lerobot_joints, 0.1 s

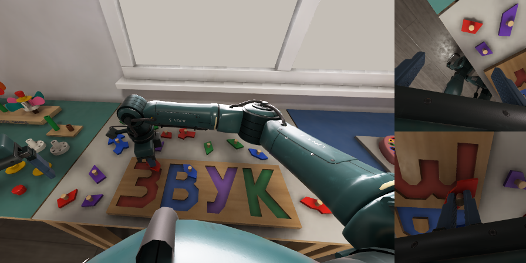R joints 76 0 -83 78 -106 94 -15, 439 78 63, 1 -1 -100, 100 4 1, 13. L joints 97 83 -88 126 -84 97 -108, 337 347 170, -1 0 -100, 48 -88 -1, 110. Torso joints 296. Base. Camera 110 -15 489, 71 -14 -69, -19 -98 0
{"right_j1.pos": 75.7, "right_j2.pos": -0.3, "right_j3.pos": -83.0, "right_j4.pos": 78.2, "right_j5.pos": -106.1, "right_j6.pos": 94.4, "right_j7.pos": -15.4, "right_grip.pos": 12, "left_j1.pos": 97.2, "left_j2.pos": 83.0, "left_j3.pos": -87.9, "left_j4.pos": 125.6, "left_j5.pos": -83.8, "left_j6.pos": 97.4, "left_j7.pos": -108.1, "left_grip.pos": 100, "t1.pos": 296.0, "forward.pos": 0.0, "left.pos": 0.0, "turn_left.pos": 0.0}

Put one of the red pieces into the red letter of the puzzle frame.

{"right_j1.pos": 74.7, "right_j2.pos": -0.3, "right_j3.pos": -83.8, "right_j4.pos": 77.7, "right_j5.pos": -106.8, "right_j6.pos": 93.1, "right_j7.pos": -15.6, "right_grip.pos": 0, "left_j1.pos": 97.2, "left_j2.pos": 83.0, "left_j3.pos": -87.9, "left_j4.pos": 125.5, "left_j5.pos": -83.8, "left_j6.pos": 97.4, "left_j7.pos": -108.2, "left_grip.pos": 100, "t1.pos": 296.0, "forward.pos": -0.1, "left.pos": 0.1, "turn_left.pos": 0.0}
